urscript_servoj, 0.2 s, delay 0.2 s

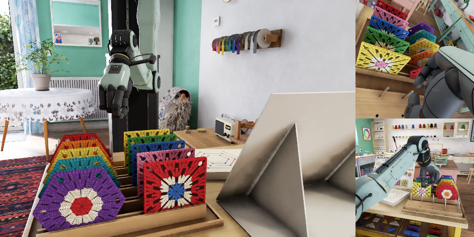R joints 38 -5 128 3 -86 -3, 439 -238 148, 0 1 -100, 83 -56 0, 4, tips 22 40 129, 24 74 130, 8 52 89, -13 48 79. Torso joints 701. Camera 1163 -453 304, -85 48 -20, 49 87 2
servoj([0.6549, -0.0905, 2.2278, 0.0487, -1.4957, -0.0478])
rq_move(246)
set_thumb([0.022, 0.040, 0.129])
set_index([0.024, 0.074, 0.130])
set_middle([0.008, 0.052, 0.089])
set_ring([-0.013, 0.048, 0.079])
set_torso([0.701])

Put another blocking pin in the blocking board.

servoj([0.8459, -0.0499, 2.1059, 0.0362, -1.4112, -0.0583])
set_index([0.024, 0.073, 0.130])
set_middle([0.007, 0.052, 0.089])
set_ring([-0.013, 0.049, 0.079])
